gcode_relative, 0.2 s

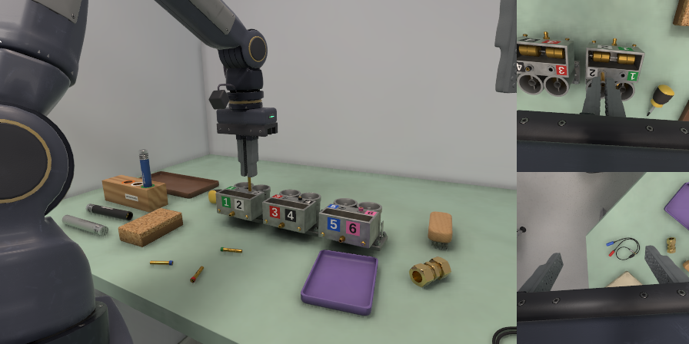R 439 -44 288, 0 0 -100, 0 100 0, 110. L 368 478 112, 0 0 -100, -65 76 0, 6. Camera 212 -166 294, 25 93 -27, 96 -27 -4

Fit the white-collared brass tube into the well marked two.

T2 G91 G1 X0.9 Y0.1 Z-5.0 A0.0 B0.0 C0.0 S0.0
